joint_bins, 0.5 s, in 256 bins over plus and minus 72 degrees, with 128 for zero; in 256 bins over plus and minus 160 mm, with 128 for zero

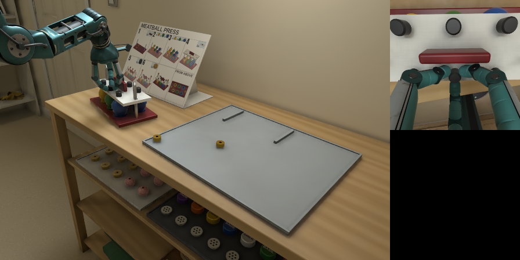R joints -70 28 74 22 -65 140, 231 508 104, 7 6 -100, 27 -96 -4, 18, tips 0 -17 152, 14 8 152, -16 9 152. Torso joints 822. Base. Camera 688 -437 468, -13 87 -47, 99 17 3

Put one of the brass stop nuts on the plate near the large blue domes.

128 129 134 127 122 131 42 128 125 129 131 129 129 126 129 128 128 128 128 128
